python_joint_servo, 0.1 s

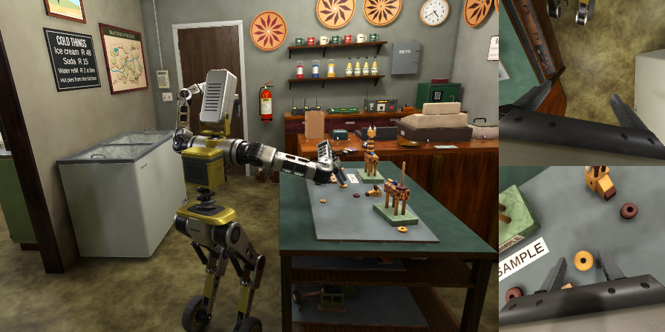R joints 44 67 -37 96 -136 106 96, 435 -517 46, 6 -50 -87, -99 -11 0, 59. L joints 148 23 -129 67 140 -104 32, 448 191 368, 0 0 -100, 0 100 0, 110. Torso joints 347. Base. Camera -1117 -907 635, 81 50 -30, 52 -86 -5
right.servo_j([0.765, 1.171, -0.648, 1.680, -2.371, 1.842, 1.680])
right.gripper.move(0.059)
left.servo_j([2.591, 0.406, -2.244, 1.177, 2.449, -1.815, 0.556])
left.gripper.move(0.110)
torso.move(0.347)
base.move(0.000, 0.000, 0.000)

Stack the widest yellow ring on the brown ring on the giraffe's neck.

right.servo_j([0.734, 1.169, -0.656, 1.678, -2.379, 1.812, 1.699])
